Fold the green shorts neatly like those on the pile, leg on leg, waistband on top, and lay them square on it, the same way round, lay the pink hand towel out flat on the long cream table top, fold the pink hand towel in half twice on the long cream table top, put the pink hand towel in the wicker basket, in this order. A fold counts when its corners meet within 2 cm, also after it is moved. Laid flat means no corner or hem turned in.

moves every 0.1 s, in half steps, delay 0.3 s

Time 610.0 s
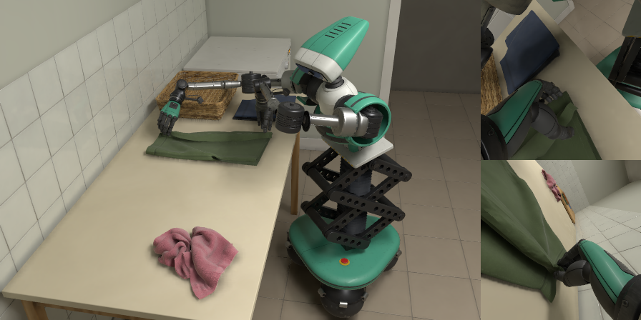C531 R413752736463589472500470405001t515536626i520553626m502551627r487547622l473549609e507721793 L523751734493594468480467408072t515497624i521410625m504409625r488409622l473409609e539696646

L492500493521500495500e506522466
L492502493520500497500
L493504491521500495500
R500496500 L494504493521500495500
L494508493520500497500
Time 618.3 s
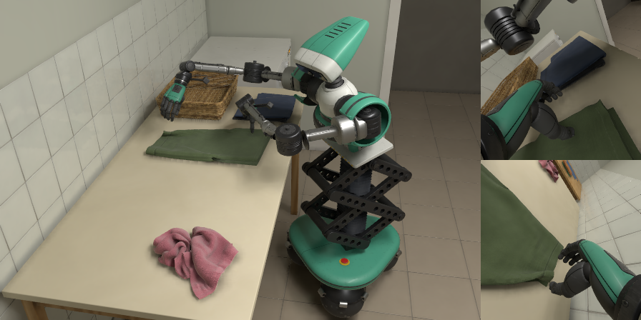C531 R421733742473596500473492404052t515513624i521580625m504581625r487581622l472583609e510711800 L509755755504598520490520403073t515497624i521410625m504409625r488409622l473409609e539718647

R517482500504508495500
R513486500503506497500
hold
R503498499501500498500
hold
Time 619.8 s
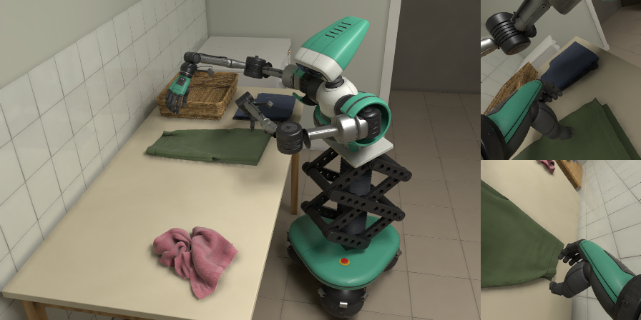C531 R428726743480598508462500407052t515513624i521580625m504581625r487581622l472583609e512706803 L510750750504598521483521404073t515497624i521410625m504409625r488409622l473409609e539714644

L502498437e518506451
L502498437e520506452
L502500437e522506453
L501500436e523514457
L500500438
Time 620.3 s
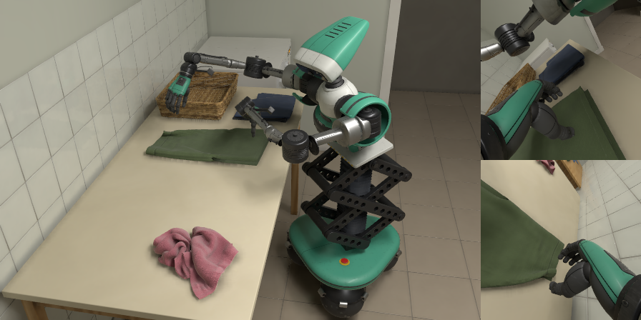C531 R428726743480598508462500407052t515513624i521580625m504581625r487581622l472583609e512706803 L511749733504598521480521404073t515497624i521410625m504409625r488409622l473409609e543715630

L500500438
L502500437
L501500436
L502502439
L501504441
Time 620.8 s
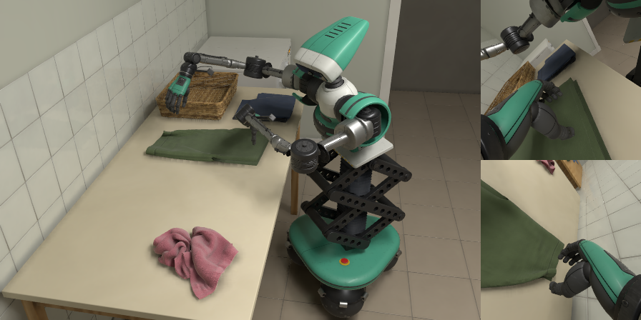C531 R428726743480598508462500407052t515513624i521580625m504581625r487581622l472583609e512706803 L511749716504598521480522405073t515497624i521410625m504409625r488409622l473409609e549718618

L502510449e523500472
L502518460
L502520477
L502518490
L501512496
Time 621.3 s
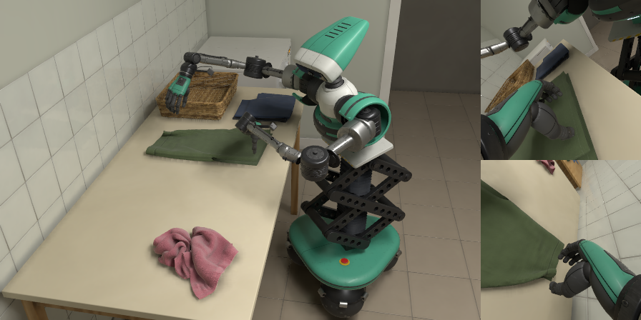C531 R428726743480598508462500407052t515513624i521580625m504581625r487581622l472583609e512706803 L511751701504598521480522405073t515497624i521410625m504409625r488409622l473409609e557720608

hold
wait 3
L500500500
hold
L500502500
hold
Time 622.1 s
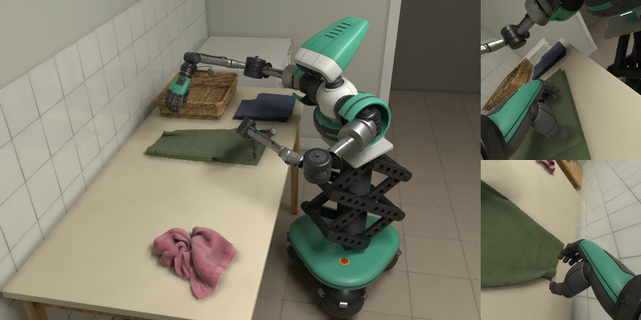C531 R428726743480598508462500407052t515513624i521580625m504581625r487581622l472583609e512706803 L511754698505598521480522404073t515497624i521410625m504409625r488409622l473409609e559722607

L499502502
L501502503
L502502501
L501502498
L500502500
L500502500498500499500
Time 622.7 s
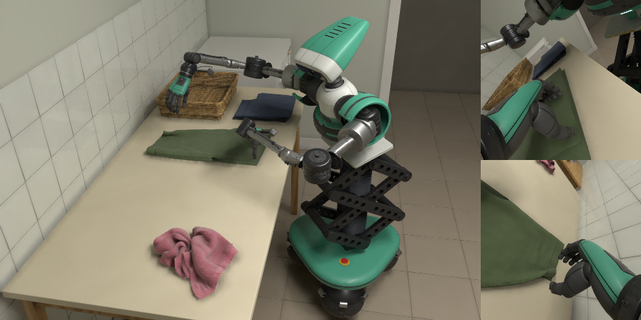C531 R428726743480598508462500407052t515513624i521580625m504581625r487581622l472583609e512706803 L511755698505598521480522404073t515497624i521410625m504409625r488409622l473409609e559722607

L502502501
L500502500
L500502500
L500502500
L500500500
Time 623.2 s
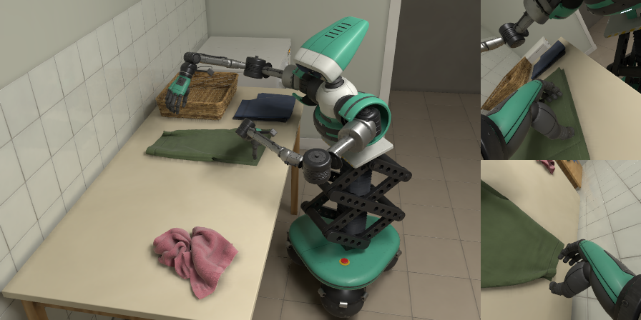C531 R428726743480598508462500407052t515513624i521580625m504581625r487581622l472583609e512706803 L511755698505598520480521404073t515497624i521410625m504409625r488409622l473409609e559722607

L500498500
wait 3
Lt501501500
hold
L501500498
L502500494
L501500492
L500500494
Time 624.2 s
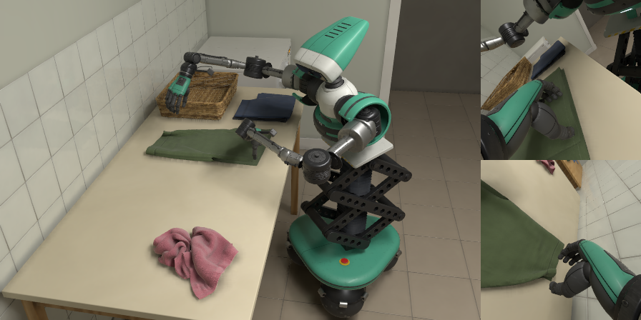C531 R428726743480598508462500407052t515513624i521580625m504581625r487581622l472583609e512706803 L511756698505598520480521404073t515497624i521410625m504409625r488409622l473409609e559722607

L500500494
L500500494t500501500
L501502492
L501502492
L500500494
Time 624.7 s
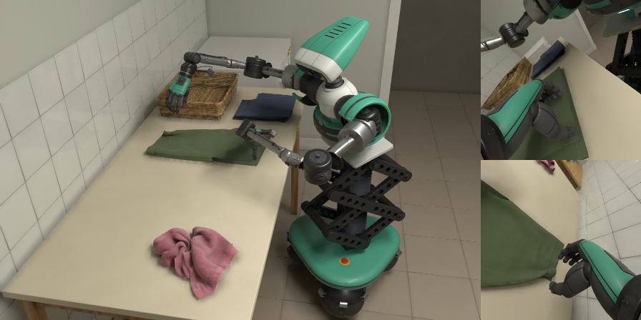C531 R428726743480598508462500407052t515513624i521580625m504581625r487581622l472583609e512706803 L511756697505598520480521404072t515497624i521410625m504409625r488409622l473409609e560722606

L500500494
Lt501502500
Lt501503500
hold
hold
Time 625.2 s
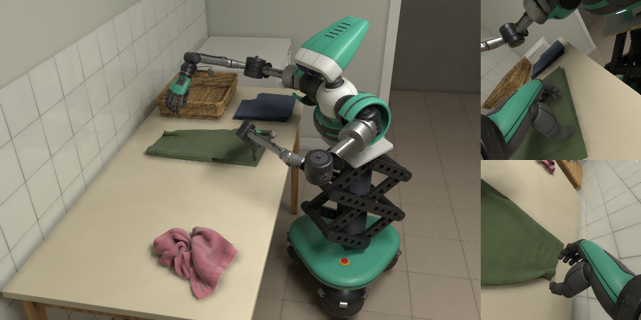C531 R428726743480598508462500407052t515513624i521580625m504581625r487581622l472583609e512706803 L511756695505598520480521404072t515496625i521410625m504409625r488409622l473409609e560722605

R511498498498498499500t500495500i500506500m500505500r500505500l500506500
R525498497497494497500t500490500i500510500m500510500r500510500l500510499
R539498498495490496500i500509500
R551498496493486495500
R564498494491484495500 Lt502503499
R573498493490482492500
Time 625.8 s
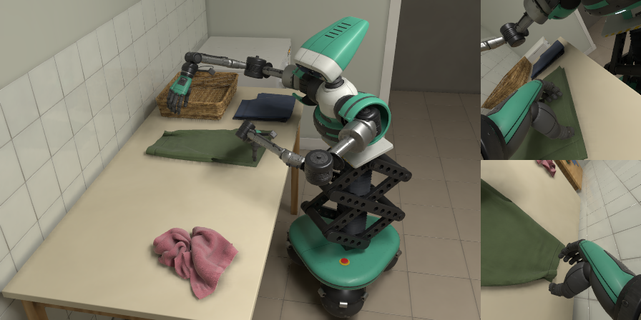C531 R431726743481598507464500407062t515509625i521586626m504585625r487586622l472589609e512706804 L511756695505598520480521404072t515497625i521410625m504409625r488409622l473409609e560722605

R577498493489480489500
R580498492487478489500
R580498492486478491500
R579500494488478491500 Lt501501500
R579498494489478489500
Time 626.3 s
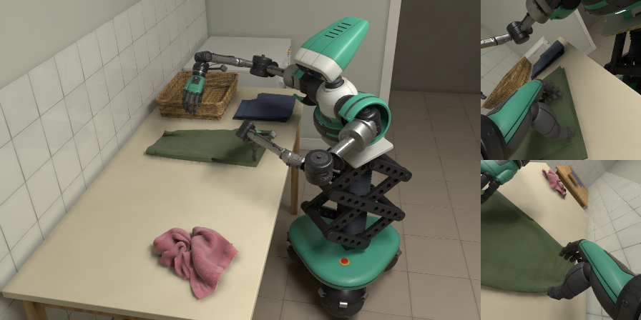C531 R448726741486599496479493403072t515503624i521590626m504590625r487591622l472593608e520708813 L511756695505598520480521404073t515498624i521410625m504409625r488409622l473409609e560722605

R579498494489478489500
R579500494488476491500 Lt501501501
R579500494490476492500
R581504496496476494500
R581506496499474497500
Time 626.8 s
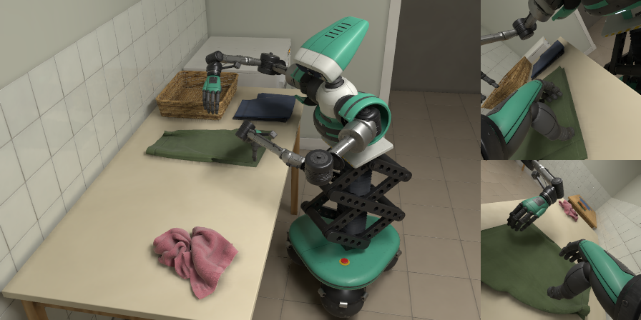C531 R470726738496599484498484401072t515503624i521590626m504590625r487591622l472593608e530708821 L511756695505598520480521404073t515497624i521410625m504409625r488409622l473409609e560722605

R581510496499474497500
R579512495499474497500
R578516497501474498500
R578518497500474500500 Lt502502499
R576520497500474500500
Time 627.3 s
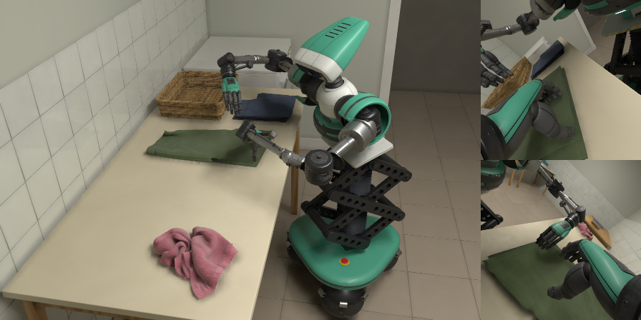C531 R492727737504598480520479404072t515503624i521590626m504590625r487591622l472593608e538706826 L511756695505598520480521404073t515497625i521410625m504409625r488409622l473409609e560722605

R574522498501474498500
R567524497501474498500
R562524495499474497500e503506503
R557524491498474499500
R555528489500474500500 Lt501501500
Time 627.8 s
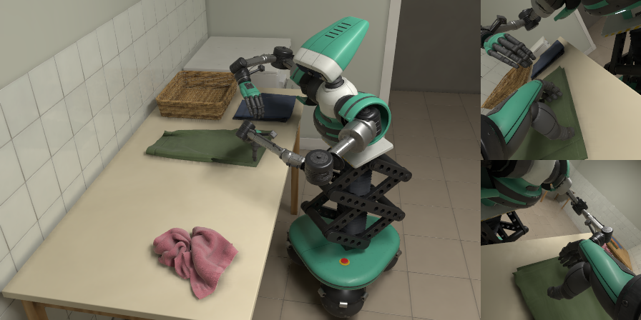C531 R513732736508598482543480412072t515503624i521590626m504590625r487591622l472593608e546704829 L511756695505598520480521404073t515497624i521410625m504409625r488409622l473409609e560722605

R560536488501478498500
R561540486500480500500
R551542489500480500500 Lt501501501
R536540490500482500500
R520532493500486500500
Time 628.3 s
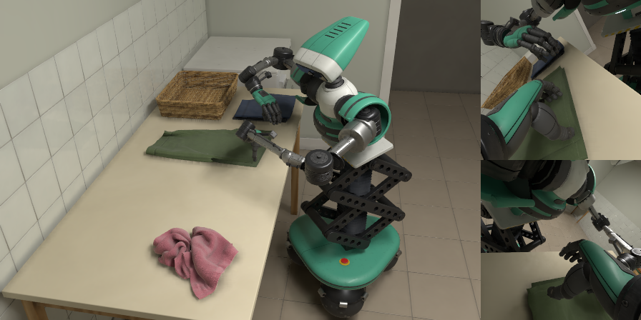C531 R529740733513598484562479424072t515503624i521590626m504590625r487591622l472593608e546705829 L511756695505598520480521404073t515497624i521410625m504409625r488409622l473409609e560722605

R508522495500490500500
R503512497
hold
Lt501501499
hold
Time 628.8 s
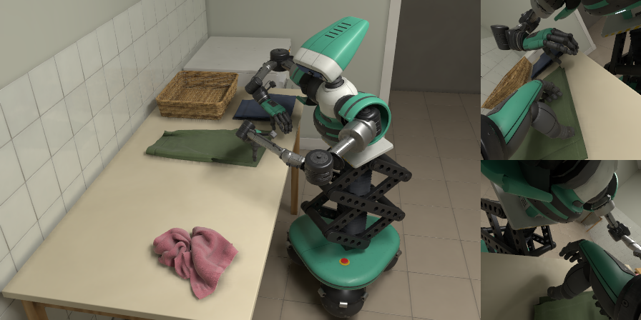C531 R538750731515598486572480434072t515503624i521590626m504590625r487591622l472593608e542707828 L511756695505598520480521404073t515497625i521410625m504409625r488409622l473409609e560722605

hold
hold
R500498500
hold
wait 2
R498500499
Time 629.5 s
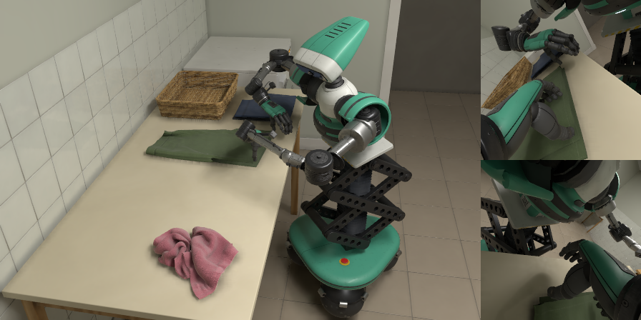C531 R538750731515598486573480434072t515503624i521590626m504590625r487591622l472593608e542707827 L511756695505598520480521404073t515497624i521410625m504409625r488409622l473409609e560722605

R498504499
R498508499
R498508499 Lt501501501
R498510499
R498514499
R496512499
R497510497
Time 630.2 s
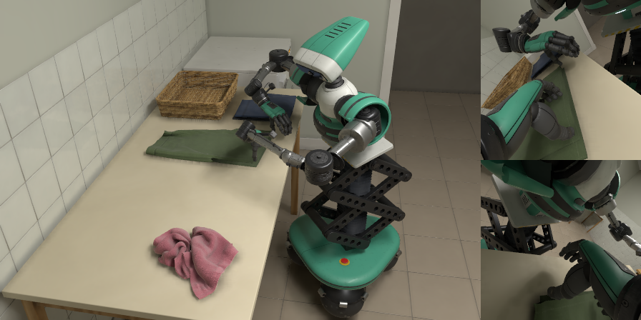C531 R537752731515598486573479434072t515503624i521590626m504590625r487591622l472593608e541707827 L511756695505598520480521404073t515497624i521410625m504409625r488409622l473409609e560722605

R499508497
Lt501501499
R500502500
R500500500
hold
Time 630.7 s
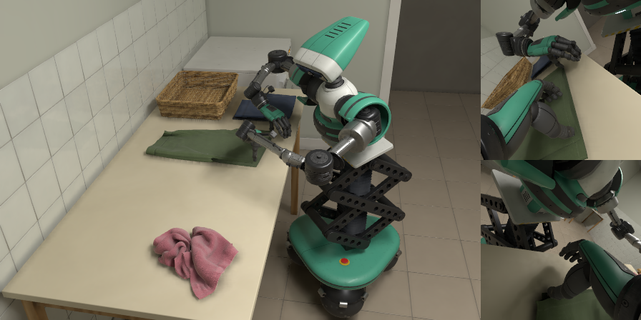C531 R536755730515598486573479434072t515503624i521590626m504590625r487591622l472593608e540708827 L511756695505598520480521404073t515497625i521410625m504409625r488409622l473409609e560722605

hold
R500500500
R500502500 Lt501501500
hold
R502502501
R502502501
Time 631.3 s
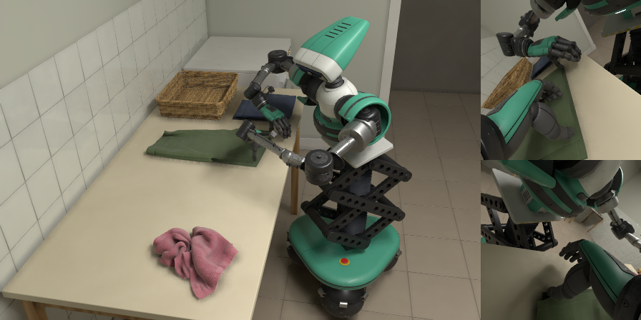C531 R536755730515598486573480434072t515503624i521590626m504590625r487591622l472593608e540708827 L511756695505598520480521404073t515497624i521410625m504409625r488409622l473409609e560722605

R500504500501500498500
hold
R500502500
R500504500
Lt501501501
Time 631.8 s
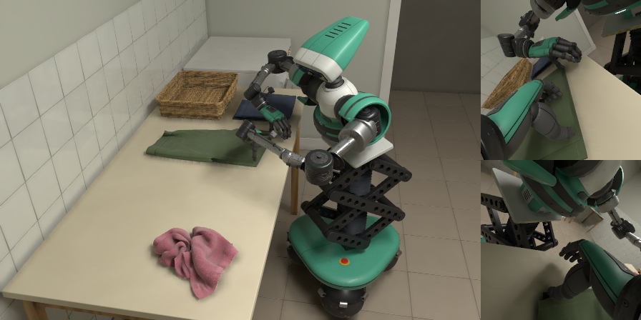C531 R536756730516598486573479434072t515503624i521590626m504590625r487591622l472593608e540708827 L511756695505598520480521404073t515497624i521410625m504409625r488409622l473409609e560722605

R500502500498500499500
Rt501499500
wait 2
L500502496
L500502494t501501499
L500500494
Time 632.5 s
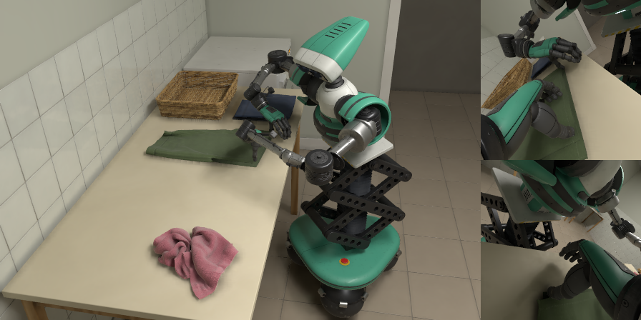C531 R536756730515598486573479434072t515503624i521590626m504590625r487591622l472593608e540708827 L511756695505598520480521404073t515497625i521410625m504409625r488409622l473409609e560722605

Rt501498500 L500500494t502503499
L498500493t502504499
L499500491
L501502492t501504500
L500500494
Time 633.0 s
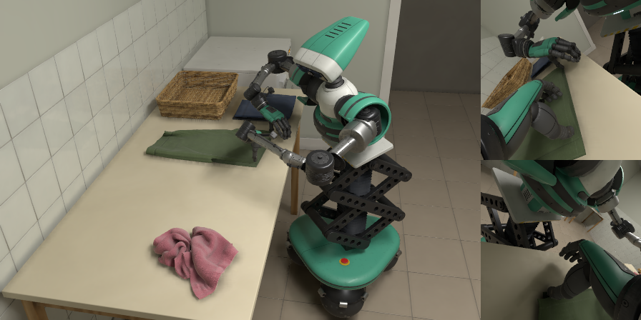C531 R536756730515598486573479434072t515503624i521590626m504590625r487591622l472593608e540708827 L511756693505598520479521404071t515496624i521410625m504409625r488409622l473409609e561722605

L498500493t501504500
L498500493t501505500
L500502496
hold
hold
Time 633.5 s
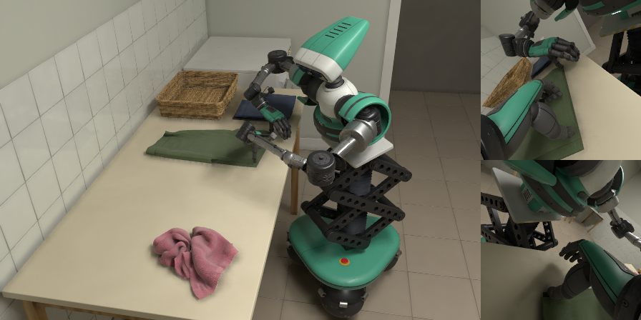C531 R536756730515598486573479434072t515503624i521590626m504590625r487591622l472593608e540708827 L510756692505598520480521404072t516496624i521410625m504409625r488409622l473409609e562723604

L500500496t500504500
L500500494
L501502492
L501502492
Rt501498500 L500500494
L500500494
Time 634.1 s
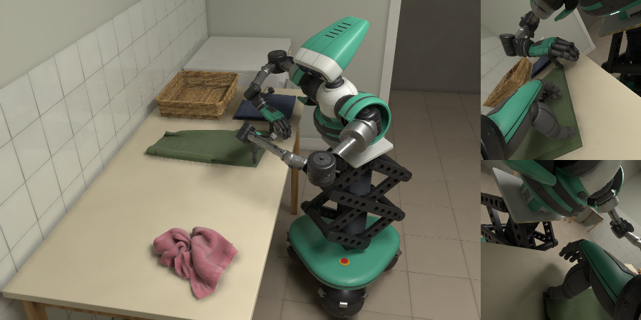C531 R536756730515598486573479435072t515503624i521590626m504590625r487591622l472593608e540708827 L510756690505598520480521404072t515497625i521410625m504409625r488409622l473409609e563723604

L500502494t502505499
L500502494
L501500492
L501500492500500500500
hold
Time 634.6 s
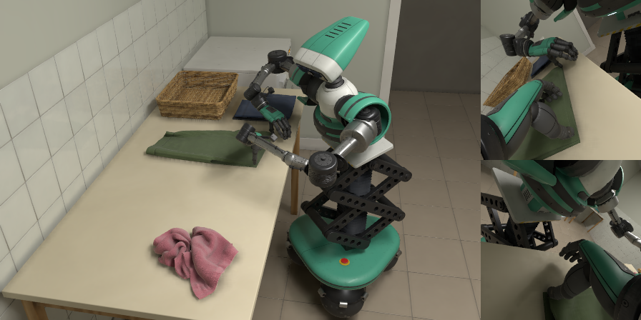C531 R536756730515598486573479435072t515503624i521590626m504590625r487591622l472593608e540708827 L511756689505598520479521404072t514497624i521410625m504409625r488409622l473409609e563723603

Rt501497500
hold
Rt500497499 Lt502502500
R502502501
R504498500 L500496500t503501500
R507492498t501498500 L500488500
R507482498 L500480500
R506472500t500501501 L500474500t500499500
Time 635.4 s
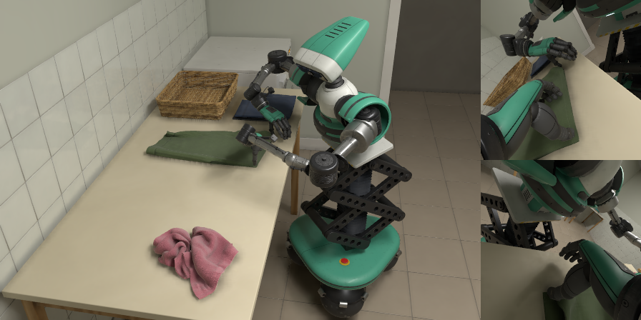C531 R537756730515598486573479435073t515502624i521590626m504590625r487591622l472593608e540708827 L511756688505598520479521404074t515499624i521410625m504409625r488409622l473409609e564723602

R502464501t500502501 L500466500t498498500
R497460501 L498462499e496478499
R492460504 L493462495
R489462507 L490464492
R486466508 L489468494
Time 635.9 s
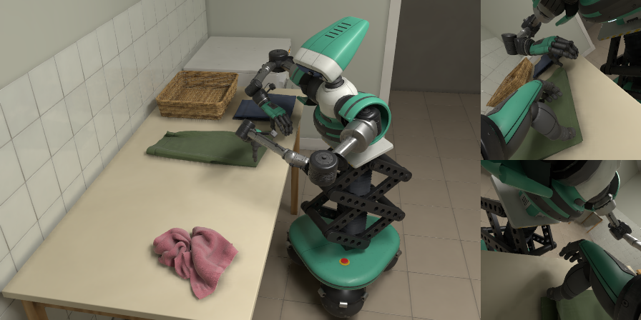C531 R538751730516598486573479435074t515501624i521590626m504590625r487591622l472593608e541707827 L511750688505598520479521404074t517499624i521410625m504409625r488409622l473409609e563721602

R489472507 L491476495
R492480504 L495482496
R495486502 L497486497
R497492501 L498492499
hold
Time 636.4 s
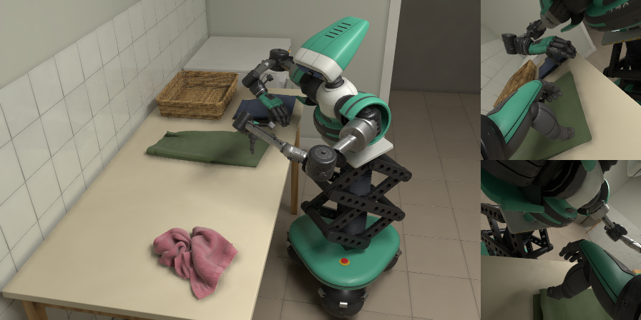C531 R535741732516598486572479434073t516502625i521590626m504590625r487591622l472593608e541707827 L508741686505598520479521404074t515498624i521410625m504409625r488409622l473409609e562716603

R500500500 L500500500
hold
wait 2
B500502497
B498506488
B496513475
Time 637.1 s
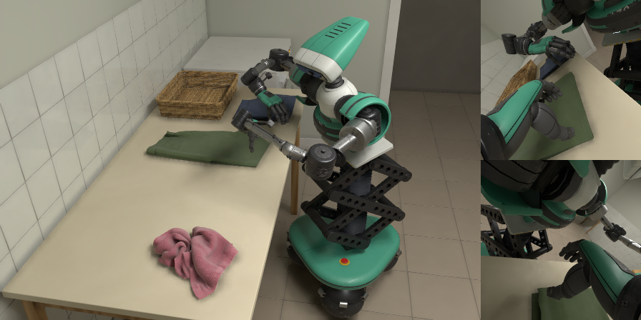C531 R534739732516598486573479435073t516502625i521590626m504590625r487591622l472593608e541707827 L508740686505598520479521404074t515498624i521410625m504409625r488409622l473409609e561716603

B494520463
B493526452
B492530442
B492534433
B492538428
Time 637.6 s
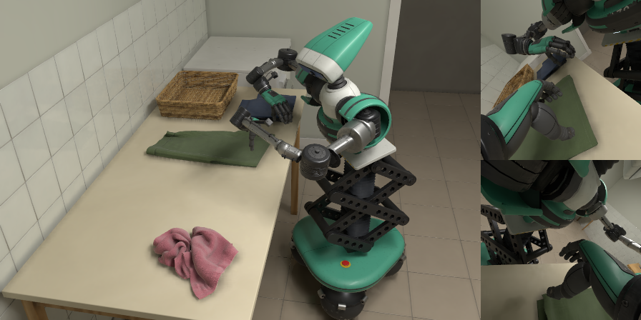C531 R540739734515598484567479429073t516502625i521590626m504590625r487591622l472593608e551707827 L509740690506598519471521406074t515498624i521410625m504409625r488409622l473409609e557716603

B491540425
B490540424
B491539426
B491537430
R497500501 B492533436
